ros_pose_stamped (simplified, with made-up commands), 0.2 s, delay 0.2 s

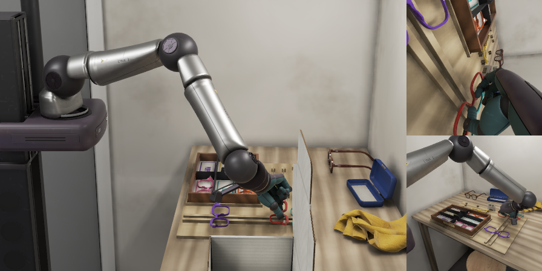R 651 -221 31, 60 0 -80, 5 100 3, 9, tips 18 30 106, 18 63 108, 6 44 70, -10 40 61, -21 39 56. Base. Camera 469 -1728 731, -1 95 -31, 100 1 -1
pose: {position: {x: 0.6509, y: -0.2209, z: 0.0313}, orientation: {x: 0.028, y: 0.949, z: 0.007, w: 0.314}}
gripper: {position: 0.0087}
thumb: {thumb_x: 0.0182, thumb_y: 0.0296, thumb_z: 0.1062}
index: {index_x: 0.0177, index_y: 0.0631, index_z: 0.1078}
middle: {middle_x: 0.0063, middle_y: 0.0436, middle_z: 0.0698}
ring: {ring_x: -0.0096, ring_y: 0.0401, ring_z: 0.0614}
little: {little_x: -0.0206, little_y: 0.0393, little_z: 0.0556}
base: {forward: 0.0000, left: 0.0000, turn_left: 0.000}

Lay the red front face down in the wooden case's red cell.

pose: {position: {x: 0.6371, y: -0.1508, z: 0.0783}, orientation: {x: 0.027, y: 0.949, z: 0.007, w: 0.314}}
gripper: {position: 0.0057}
thumb: {thumb_x: 0.0172, thumb_y: 0.0306, thumb_z: 0.1052}
index: {index_x: 0.0187, index_y: 0.0591, index_z: 0.1068}
middle: {middle_x: 0.0063, middle_y: 0.0446, middle_z: 0.0659}
ring: {ring_x: -0.0096, ring_y: 0.0410, ring_z: 0.0587}
little: {little_x: -0.0206, little_y: 0.0404, little_z: 0.0531}
base: {forward: -0.0002, left: 0.0002, turn_left: 0.000}
